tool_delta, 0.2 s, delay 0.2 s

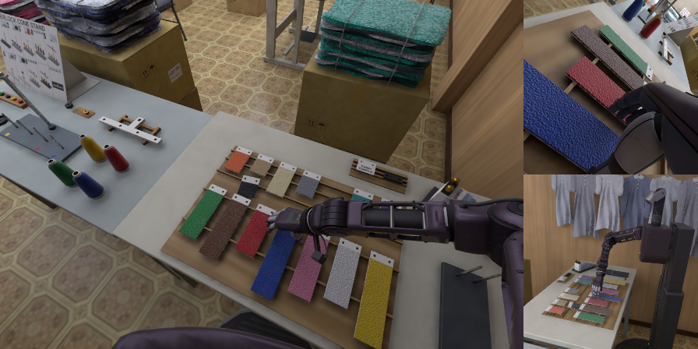R 62 618 239, 0 100 -1, -90 0 44, 77, tips 13 -5 104, 18 84 105, 3 84 105, -10 85 102, -24 84 88. Base. Head 15 54. Camera 1437, 0 81 58, 100 0 0

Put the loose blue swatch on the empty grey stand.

R500500508500500500497t500504500i500496500m500496500r500496500l500499500 B500500500
